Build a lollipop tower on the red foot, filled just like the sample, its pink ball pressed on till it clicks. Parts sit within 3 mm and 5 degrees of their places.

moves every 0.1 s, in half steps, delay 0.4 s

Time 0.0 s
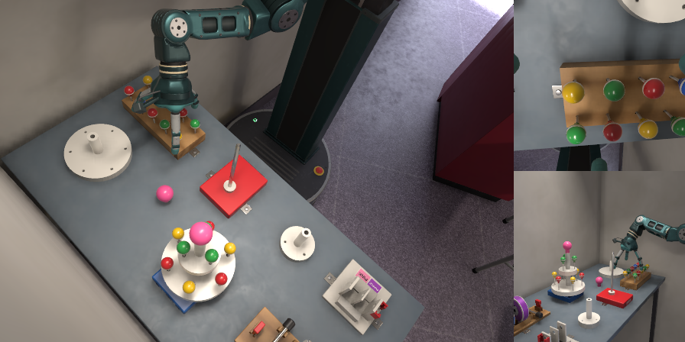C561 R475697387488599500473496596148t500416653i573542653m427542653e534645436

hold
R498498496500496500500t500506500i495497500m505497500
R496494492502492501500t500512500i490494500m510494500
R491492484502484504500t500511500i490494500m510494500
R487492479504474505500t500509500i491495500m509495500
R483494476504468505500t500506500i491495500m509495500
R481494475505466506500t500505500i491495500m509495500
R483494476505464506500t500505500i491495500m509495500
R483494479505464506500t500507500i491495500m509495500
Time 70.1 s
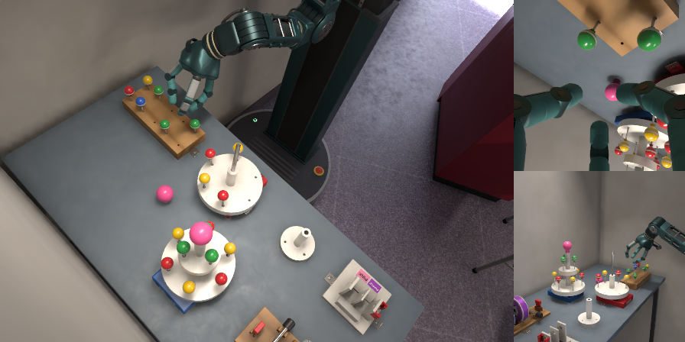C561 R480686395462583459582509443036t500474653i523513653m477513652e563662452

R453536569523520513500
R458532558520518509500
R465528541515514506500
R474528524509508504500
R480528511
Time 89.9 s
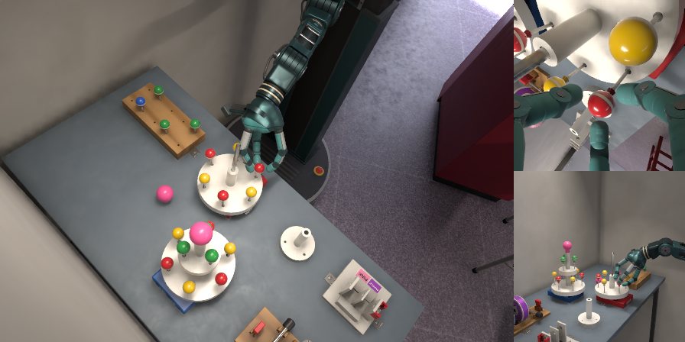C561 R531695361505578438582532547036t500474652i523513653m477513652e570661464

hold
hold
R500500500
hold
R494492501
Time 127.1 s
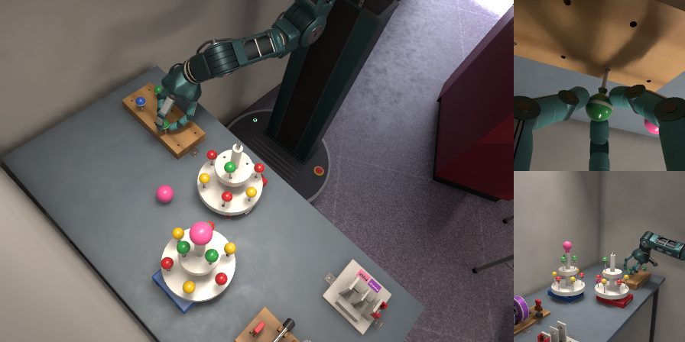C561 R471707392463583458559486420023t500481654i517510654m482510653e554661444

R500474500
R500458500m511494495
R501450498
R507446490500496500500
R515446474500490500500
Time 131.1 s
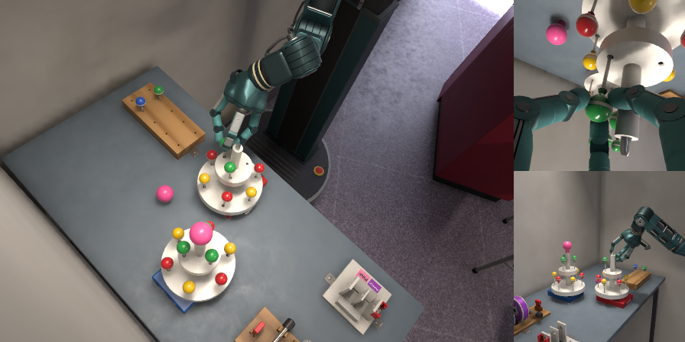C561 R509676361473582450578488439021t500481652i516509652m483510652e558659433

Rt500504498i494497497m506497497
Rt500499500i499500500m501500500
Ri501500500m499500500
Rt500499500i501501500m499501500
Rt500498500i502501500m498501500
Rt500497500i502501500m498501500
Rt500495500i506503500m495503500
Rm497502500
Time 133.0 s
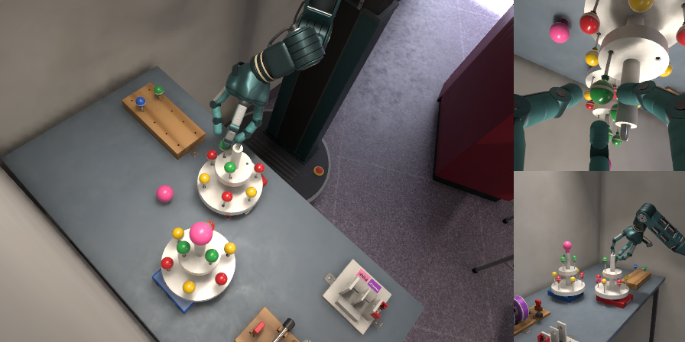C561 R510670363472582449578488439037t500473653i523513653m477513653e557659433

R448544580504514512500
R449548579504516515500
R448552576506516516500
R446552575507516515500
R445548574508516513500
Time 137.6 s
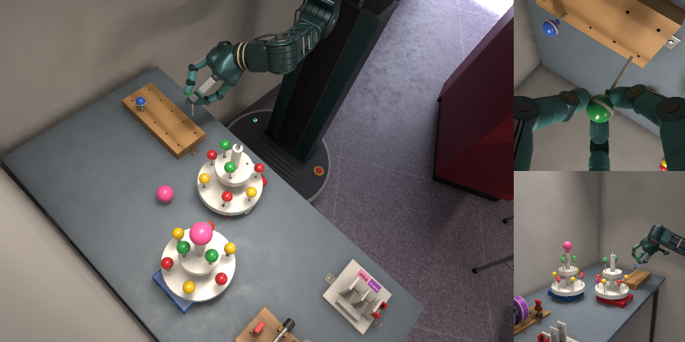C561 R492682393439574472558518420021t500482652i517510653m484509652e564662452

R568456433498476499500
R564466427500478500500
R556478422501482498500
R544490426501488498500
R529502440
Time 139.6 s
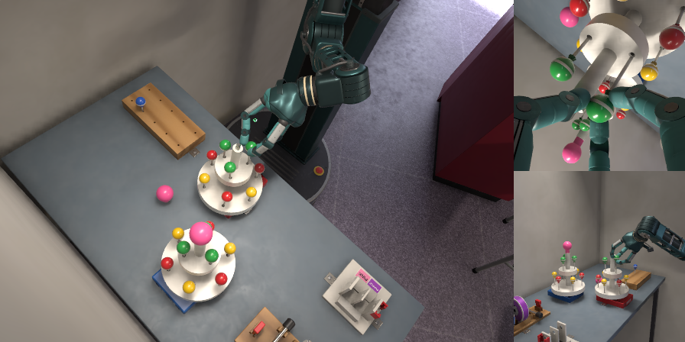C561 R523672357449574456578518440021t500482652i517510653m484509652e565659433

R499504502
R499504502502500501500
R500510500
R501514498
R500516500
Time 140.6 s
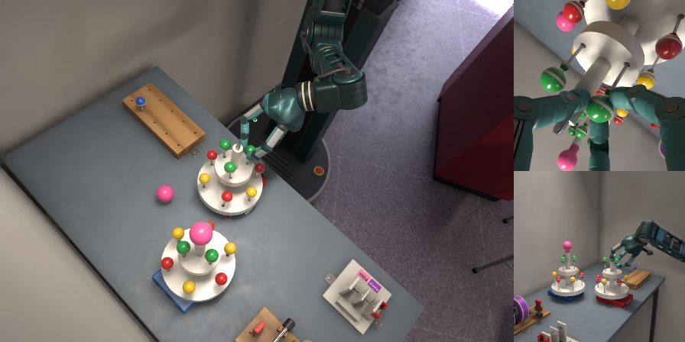C561 R523677357449574456578519440021t500482652i517510653m484509652e565660434

Rt500506497i490495495m509496496
Rt500502499i497498499m503498499
Rt500499500i501500500m499500500
Rt500499500i501501500m499501500
Rt500498500i501501500m499501500
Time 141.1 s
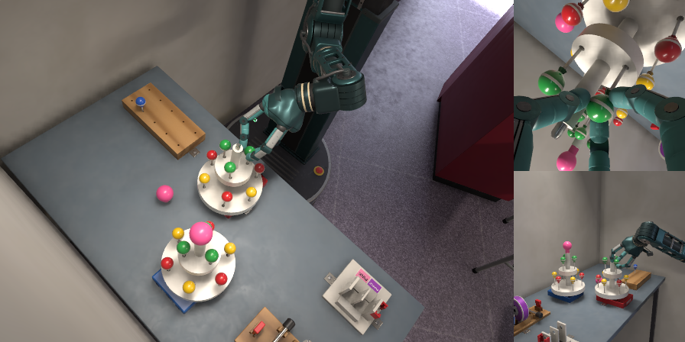C561 R523677357449574456578518440021t500482652i517510653m484509653e565660434

Rt500498500i502501500m498501500
Rt500495500i505503500m495503500
Rt500495500i505503499m495503499
Rt500496500i503502499
hold
R502498501
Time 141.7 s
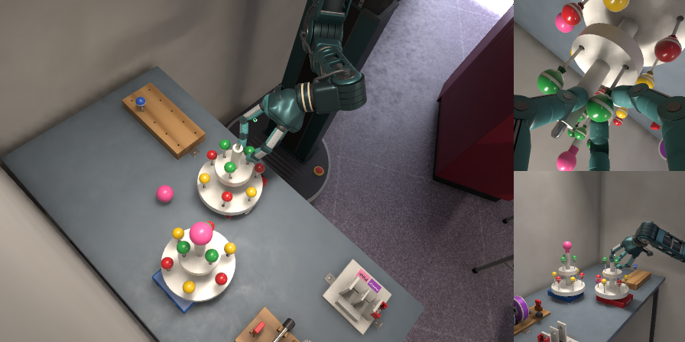C561 R523677357449574456578518440027t500478652i519511653m481511653e565660434

R505492506
R510486510
R515478513
R519474515
R515478513
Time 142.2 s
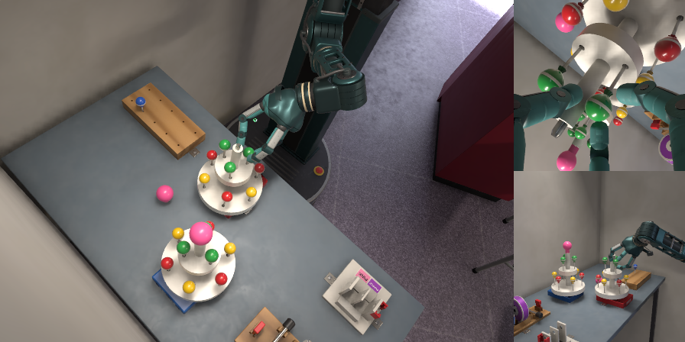C561 R523676358449574456578518440037t500474652i523513652m477513652e565660434

R510484510
hold
hold
hold
R498482499500496500500
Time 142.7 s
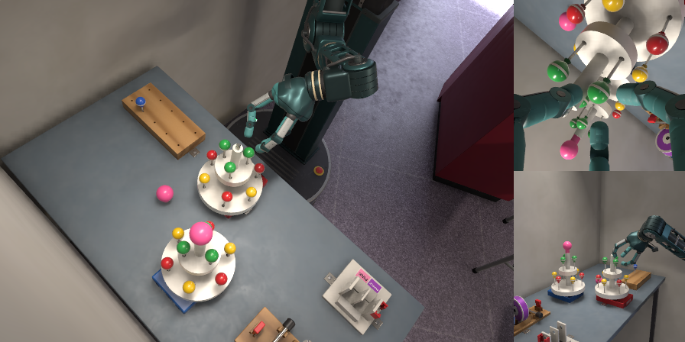C561 R527671361449574456578518440037t500474652i523513652m477513652e566660435

R495466497502492501500
R492462494506484502500
R487464491509476501500
R481466489512472501500
R477468487513468502500
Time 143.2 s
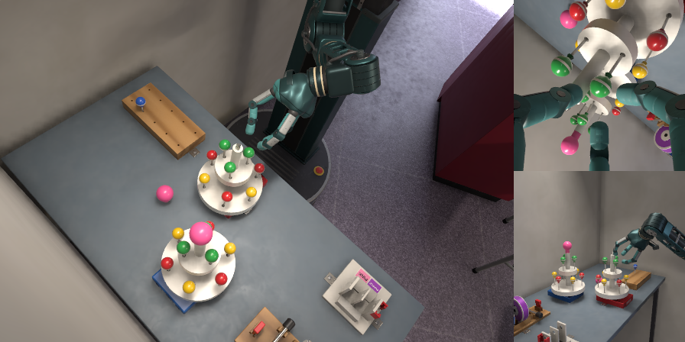C561 R527667361450574455580519443037t500474652i523513652m477514652e566660434

R477470484513466502500
R475472483513466502500
R471478482512466503500
R466486482509464504500
R463496480509464504500
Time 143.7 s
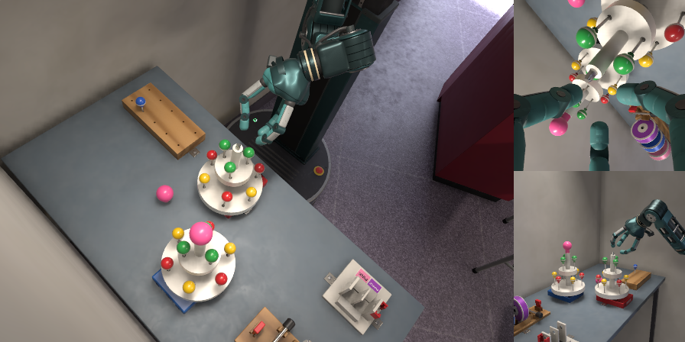C561 R523658357462579452592525469037t500474652i523513652m477514652e563659431

R457502478511466505500
R455512477511466505500
R458520476511466505500
R464526478511466505500
R472528481511466505500
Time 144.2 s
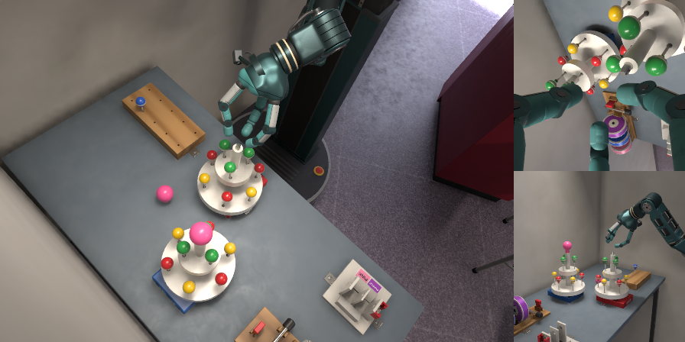C561 R513655352476583450596529503037t500474652i523513652m477514652e557658427

R481530485514468505500
R489532488515472503500
R498532489512478501500
R504532491509484501500
R507530490503490502500
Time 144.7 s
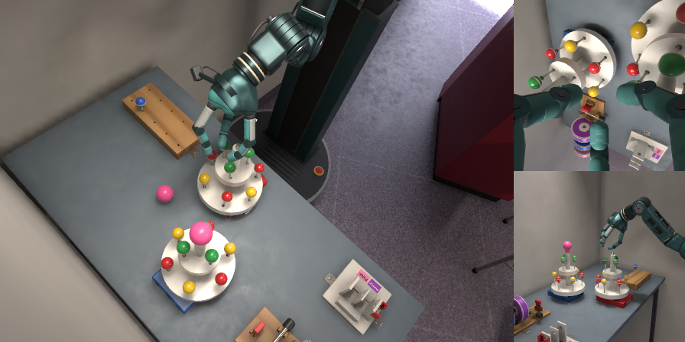C561 R505662346488588455588531537037t500474652i523513652m477514652e551656426

R510528492
R510524492500500500500
R508522491
R505514496
R501504498
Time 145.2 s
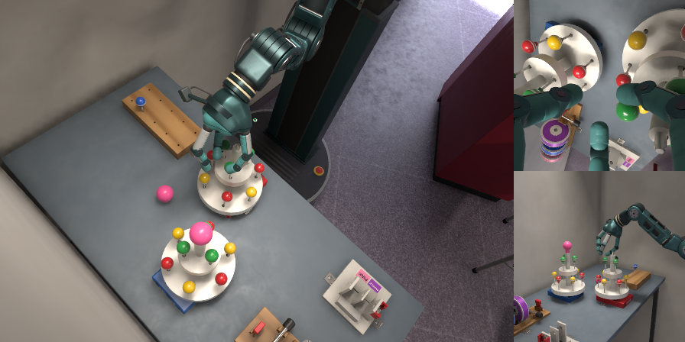C561 R506671344492591460582529550037t500474652i523513652m477514652e551657426

hold
hold
R504500498
R507500497
R507500497
R506500499
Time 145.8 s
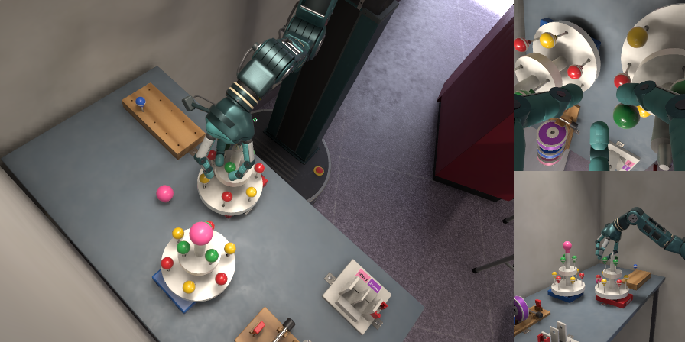C561 R507674343492591460582529550037t500474652i523513652m477514652e552657427

hold
R503500499
hold
R503500499
hold
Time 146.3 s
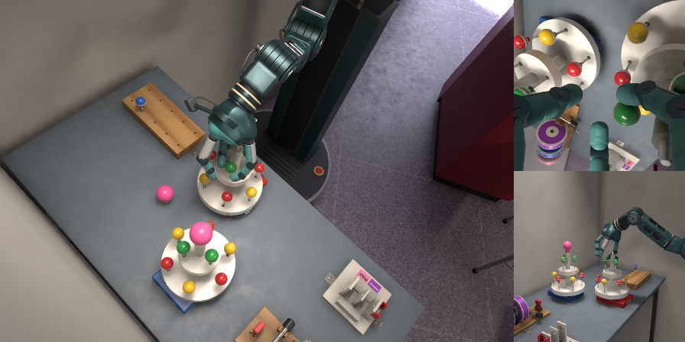C561 R508674342492591460582529550037t500474652i523513652m477514652e552657427

R500498500
R495494504
R491486506
R488474511
R487468513
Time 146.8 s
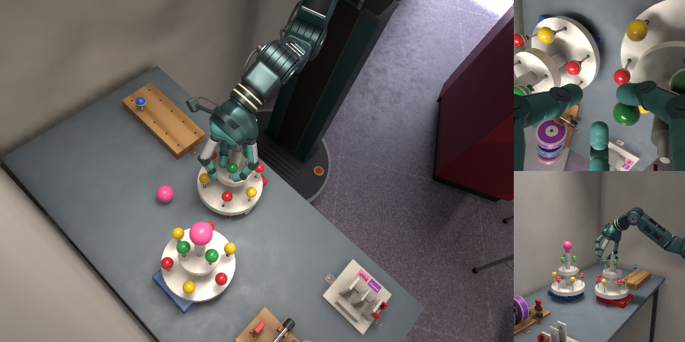C561 R509674342492591460582529550037t500474652i523513652m477514652e552657427

R492478509
hold
hold
hold
R502488508497504501500
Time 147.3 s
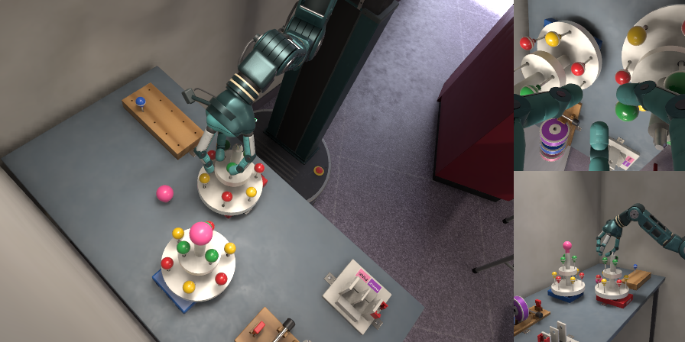C561 R506668344492591460582529550037t500474652i523513652m477514652e551656426

R504474519494508501500
R508466537492514502500
R515464549491522503500
R524470550488528504500
R530480545487530505500
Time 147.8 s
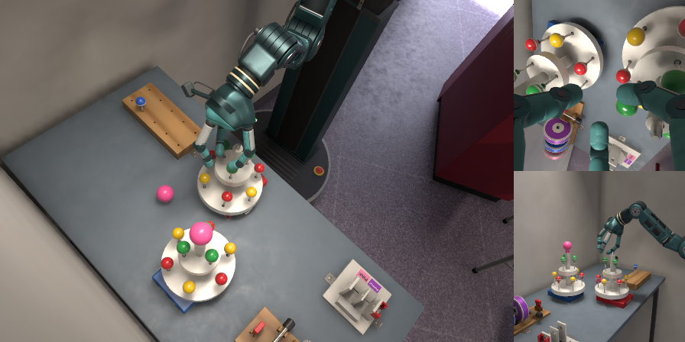C561 R506665346491590458583530547037t500474652i523513652m477514652e551657427

R537494535488532507500
R541506525488534507500
R541518514489534505500
R540522505491532506500
R534524499492532509500
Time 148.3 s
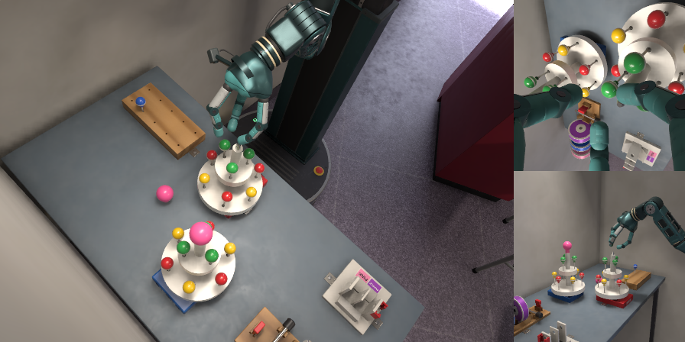C561 R513659358475584452590538521037t500474652i523513652m477514652e559660436

R531522494492534509500
R528522490492534509500
R525520485492532509500
R521520483493532510500
R520520482493532510500
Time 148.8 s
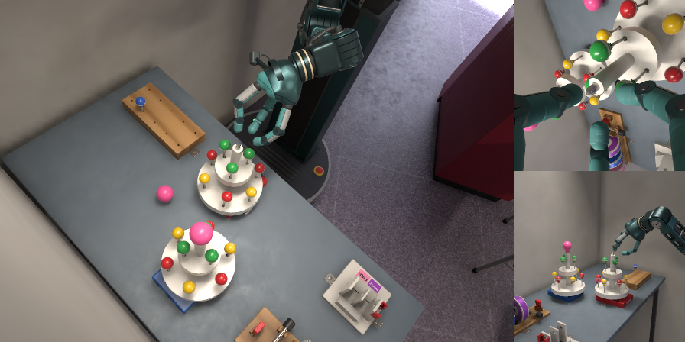C561 R522664360455577456589545488037t500474652i523513652m477514652e564661440

R516520484494530508500
R512518486497526508500
R503520492498518506500
R495524497498510503500
R487526501
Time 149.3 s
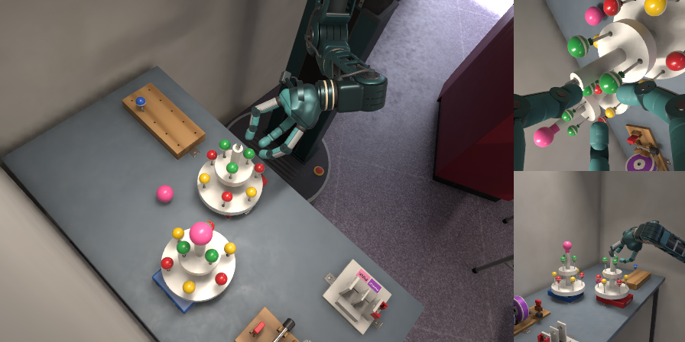C561 R528669356436569467576551459037t500474652i523513652m477514652e568659430

R485526507501502498500
R485524507
R487520505500500500500
R493512503
R499504502
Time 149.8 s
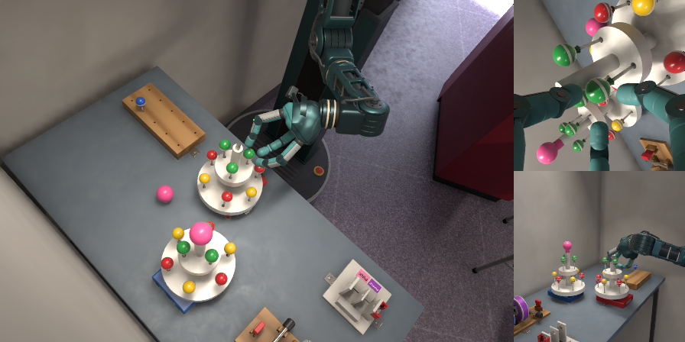C561 R526675356431567473570553452037t500474652i523513652m477514652e568658427

hold
hold
R497500505
R495500511
R495500511
hold
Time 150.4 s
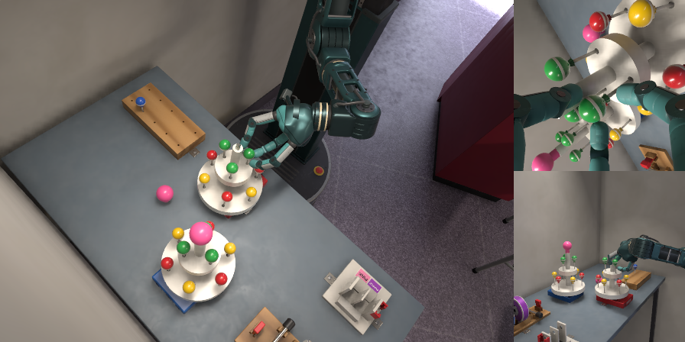C561 R524678356431567473570553452037t500474652i523513652m477514652e568658429

R498498503
hold
R498500503
hold
R501500503
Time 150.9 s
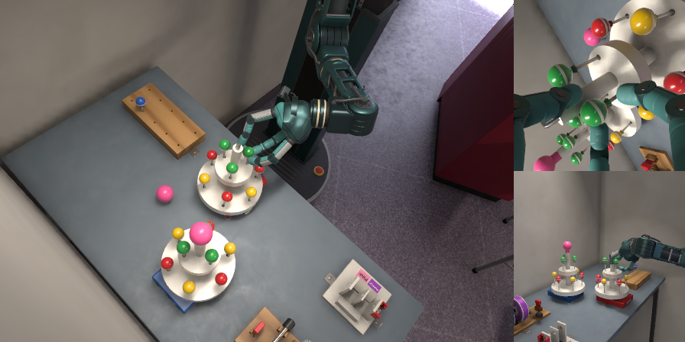C561 R523678358431567472570553452037t500474652i523513652m477514652e567659430

hold
R505494496
R510488492
R516478491
R518470491
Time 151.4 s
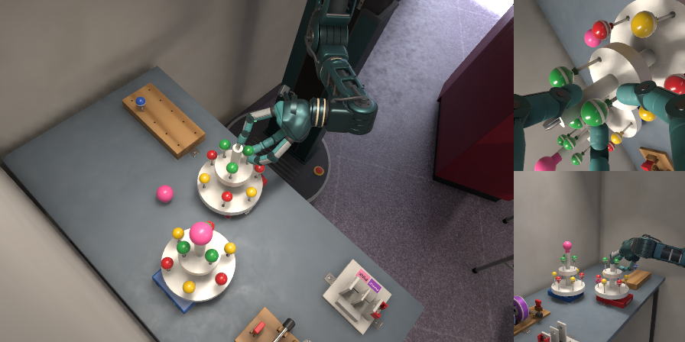C561 R523678359431567473570553452037t500474652i523513652m477514652e567659431

R513478492
hold
R500500500
hold
R501498503
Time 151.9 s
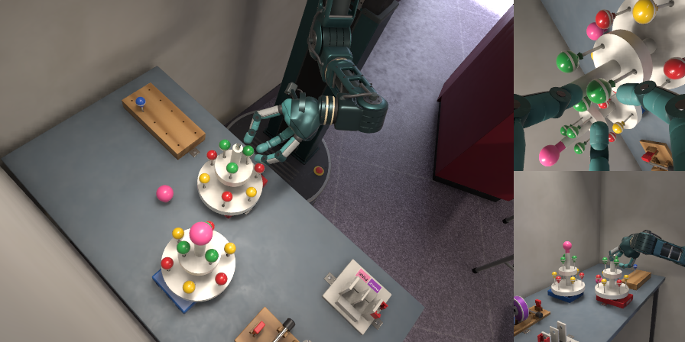C561 R527673357431567473570553452037t500474652i523513652m477514652e569658428

R503492507499496497500
R505484513498490496500
R510480524496484492500
R513482531493480488500
R512494532492478483500
R508506527495476479500
R504514519495478482500
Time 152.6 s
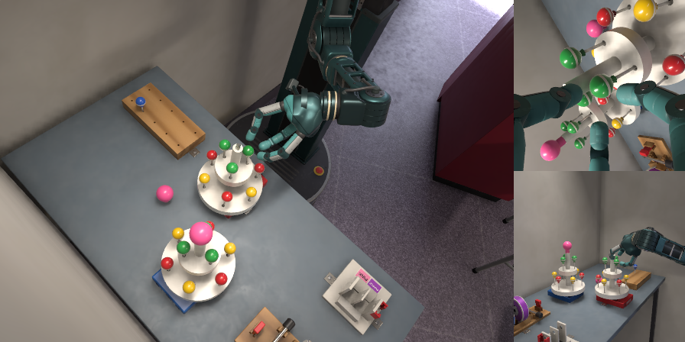C561 R528671359434568468573551455037t500474652i523513652m477514652e568659433

R497518512497480486500
R493522503500486490500
R492522497499490494500
R490522490
R489522488
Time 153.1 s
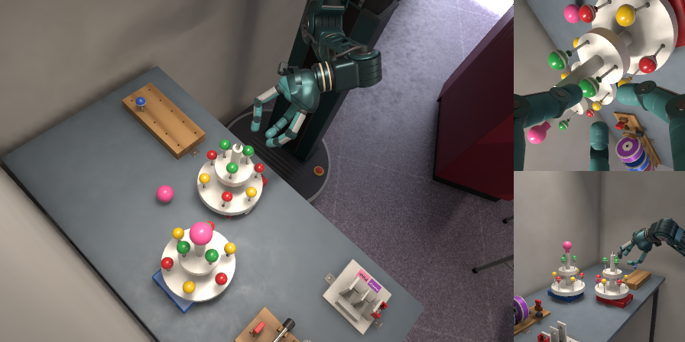C561 R531671365454575453588535469037t500474652i523513652m477514652e565662448

R489520485
R489518488
R495510494
hold
hold
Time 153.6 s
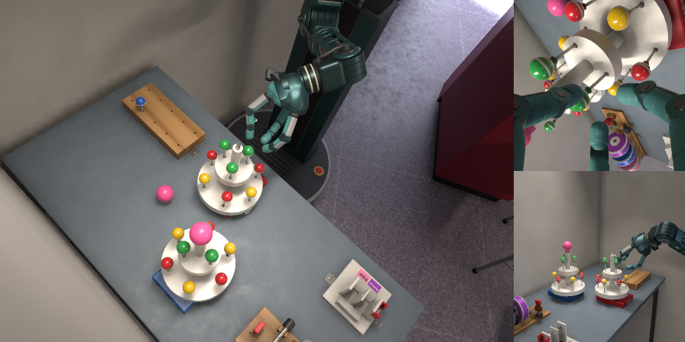C561 R528677363459576450591532475037t500474652i523513652m477514652e565662449

R499500497
R499500494
R501500496
hold
hold
hold
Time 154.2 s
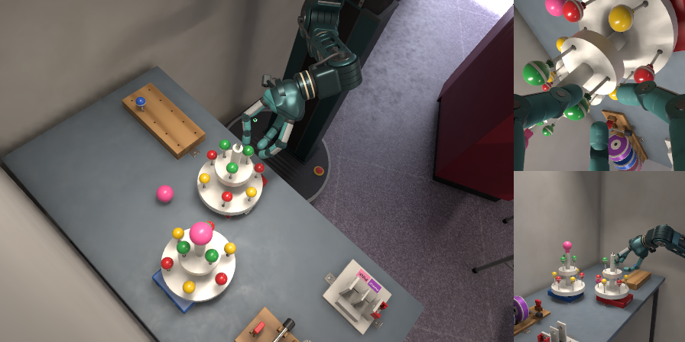C561 R527679362459576450591532475037t500474652i523513652m477514652e565662449

R501500498
hold
hold
R500498500
R501494506
R505488511
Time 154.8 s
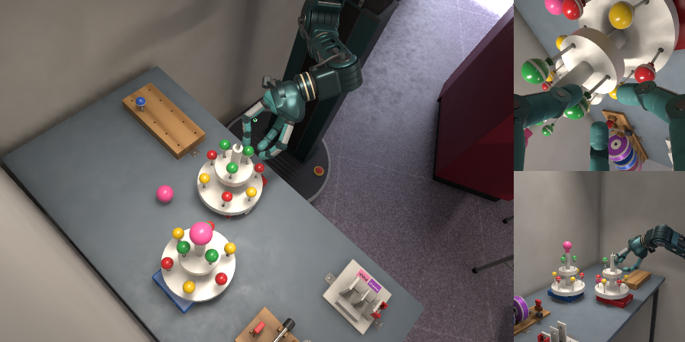C561 R527679361459576450591532475037t500474652i523513652m477514652e565662448

R512480518
R514474522
R509482516
hold
hold
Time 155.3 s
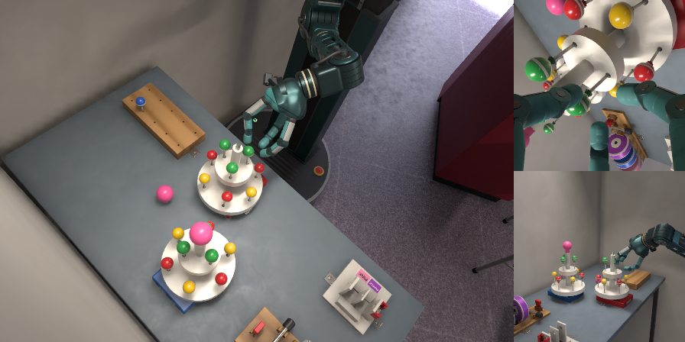C561 R529676363459576450591532475037t500474652i523513652m477514652e565662449

hold
hold
R492494504500498500500t500497500i503501500m498501500
R479490513501496498500t500491500i507504500m493504500
R458492522499492497500
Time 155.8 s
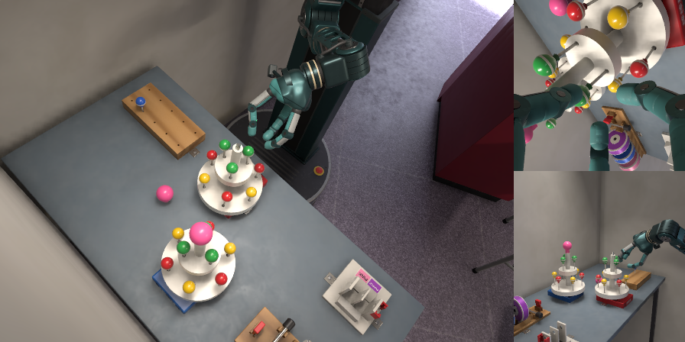C561 R530674365459576450591532475037t500474652i523513652m477514652e565662450

R440496532498488496500
R422502539498484496500
R410506540498482496500
R405514529499482494500
R407524516499484494500
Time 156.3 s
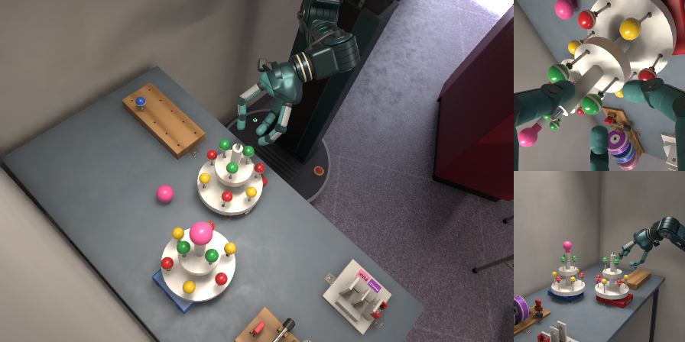C561 R522673369464577447593530480052t500465652i529517652m470517652e565662456

R414540495498488496500
R425554475498492496500
R435564460499494494500
R443570452499494494500
R450574446499494494500
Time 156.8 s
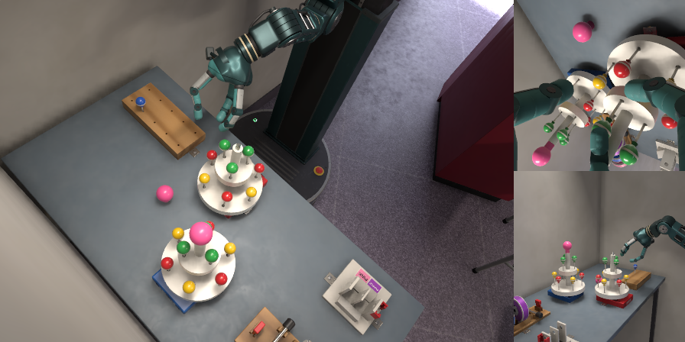C561 R498678375477578442597525495053t500465652i530517652m470517652e567662455

R453574441500494493500
R458572440
R463568444501498496500
R476558454501496496500
R484544467
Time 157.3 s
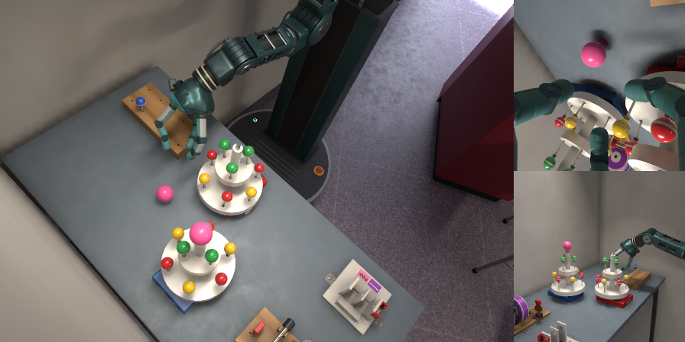C561 R482697362485578440598519501053t500465652i530517652m470517652e555661443

R493534476
R497528483
R500526486
R500524486
R497524486
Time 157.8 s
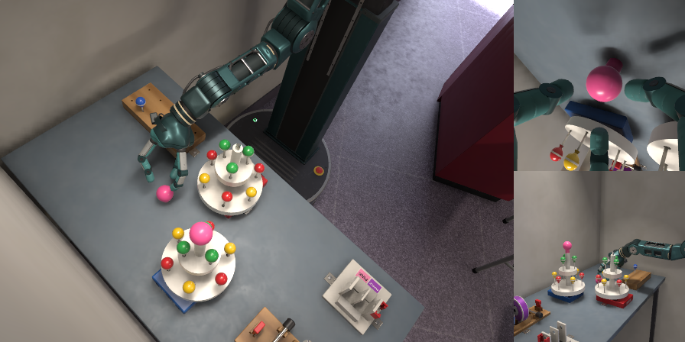C561 R476711351489579439599516503053t500465652i530517652m470517652e545657433

R497522491
R499512494
hold
R500500500
hold
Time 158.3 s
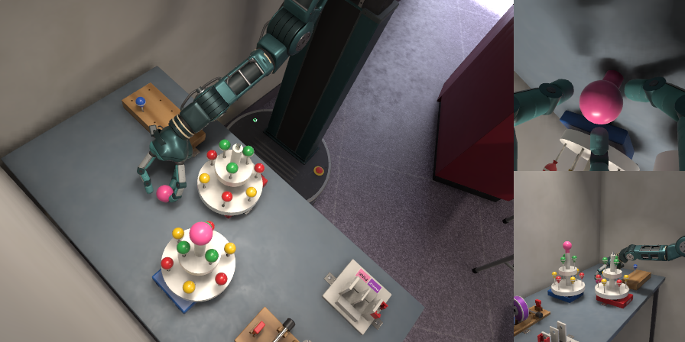C561 R475718348489579439599516503053t500465652i530517652m470517652e542656429

Rt500503500i498499500m502499500
Rt500505500i496498500m504498500
Rt500505500
Rt500505500i496498500m504498500
Rt500505500i496498500m504498500
Rt500505500i496498500m504498500
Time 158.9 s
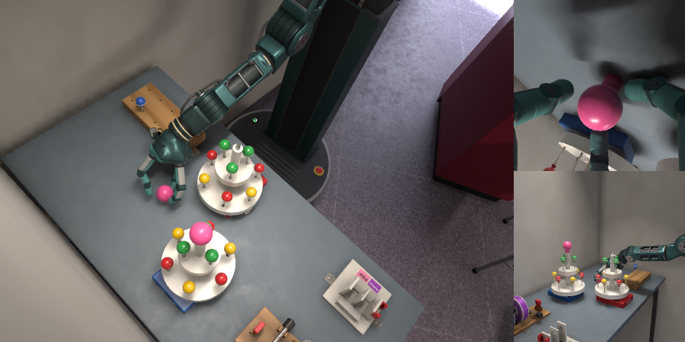C561 R475718347489579439599516503051t500466652i529517652m471517652e542655429

Rt500505500i496498500m504498500
Rt500499500i500500499m504498500
Rt500508497i490494496m509495496
Rt500523489i472484484m526485485
Rt500536479i459476469m539477469
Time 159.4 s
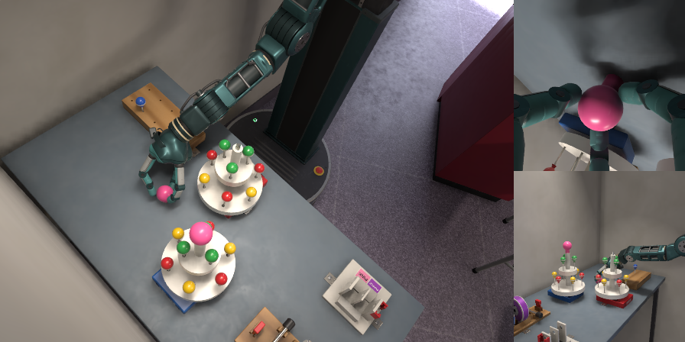C561 R475718347489579439599516503039t500473653i525514653m476514652e542655429

Rt500538476i456474463m542476465
R500496500t500537476
R500484500
R500470500
R502458501t500536477
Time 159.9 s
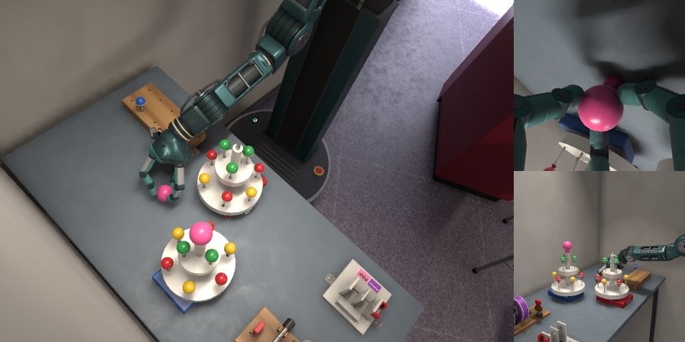C561 R475718347489579439599516503033t500476652i523513652m479512651e542655429

R504450501
R519436504500502500500
R536424508500506500500
R547412513500508500500
R548404515500510500500
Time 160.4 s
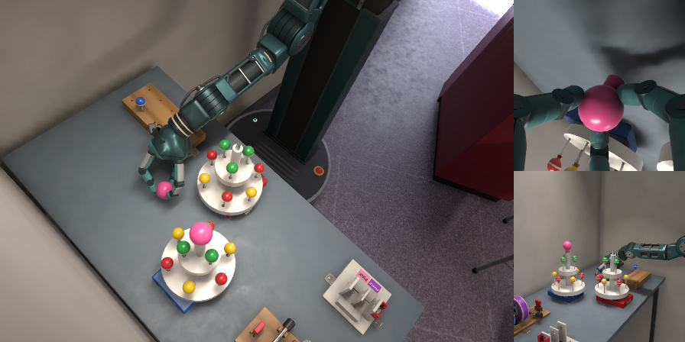C561 R476711348489579440599516503033t500476651i523513652m479512651e544656431

R543400515498512499500
R540398515499512497500
R546400514501512498500
R554404513500510500500
R566414509500510500500
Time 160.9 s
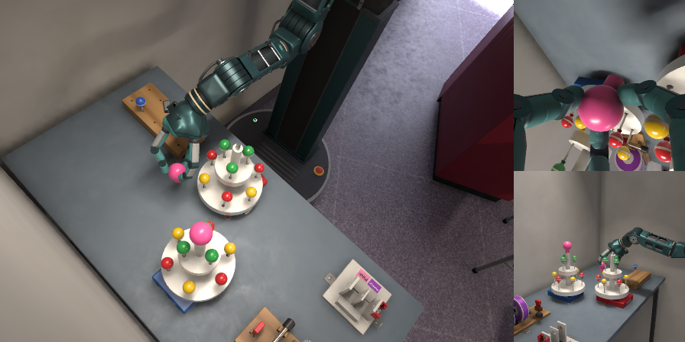C561 R486688351484579440598517496033t500476651i523513652m479512651e552659436

R576422506501508498500
R577434504501506498500
R569446501500504500500
R552468499500504500500
R534488499
